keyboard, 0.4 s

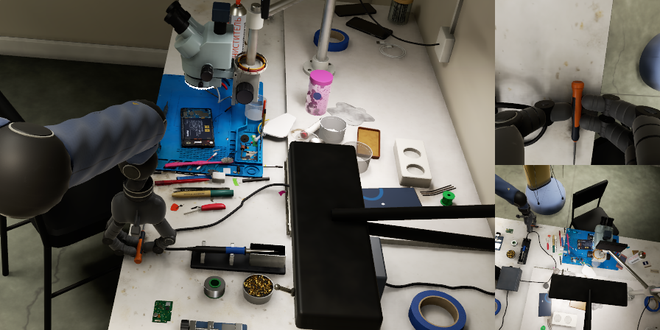R -144 1126 1088, -1 100 6, -100 -1 2, 9, tips 0 -18 158, 15 15 159, -15 13 160. Camera 1888, 5 62 78, 100 -8 0

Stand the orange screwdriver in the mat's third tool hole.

> r8 x9 thumb 0 4 -2 index 0 -3 -2 middle 0 -3 -2
